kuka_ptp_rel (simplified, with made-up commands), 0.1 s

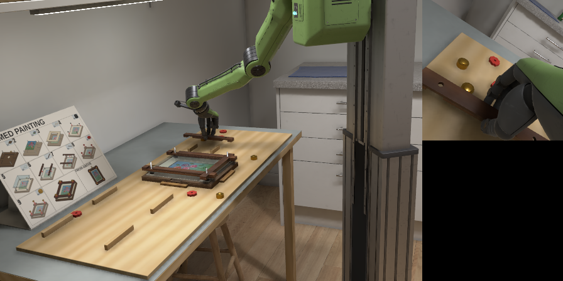R joints 12 37 46 -79 116, 314 -609 51, 0 -6 -100, -65 -76 5, 19, tips 14 27 124, 24 61 126, 6 62 125, -10 41 60. Torso joints 887. Base. Camera 605 1340 648, -15 -94 -30, -98 18 -7

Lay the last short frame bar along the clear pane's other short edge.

PTP_REL {A1 -1.17, A2 0.75, A3 3.39, A4 -2.77, A5 -0.35}
GRIP(4.3)
SET_index({index_x 0.0, index_y -1.2, index_z -1.1})
SET_middle({middle_x -0.3, middle_y -1.4, middle_z -0.9})
SET_ring({ring_x 0.0, ring_y 0.2, ring_z -1.7})
